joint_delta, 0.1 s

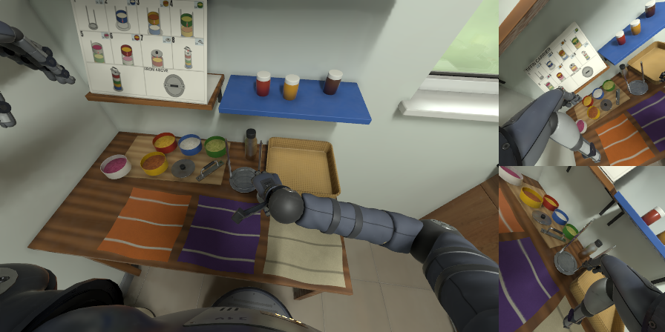R joints 47 25 -81 120 10 -82 60, 436 16 198, 16 -2 -99, 89 44 13, 96, tips 15 -12 123, 21 106 124, 4 106 125, -13 107 122, -28 104 102. L joints 44 114 -7 124 110 -77 29, 354 381 577, 0 0 -100, -100 0 0, 96, tips 15 12 123, 21 -106 124, 4 -106 125, -13 -107 122, -28 -104 102. Torso joints 847. Base. Head 8 52. Camera 124 11 751, 61 9 -79, 14 -99 0

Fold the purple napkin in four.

R478500520504526452554500t500500500i500500500m500500500r500500500l500500500 L501500499500500500500500 B500500500 E501500
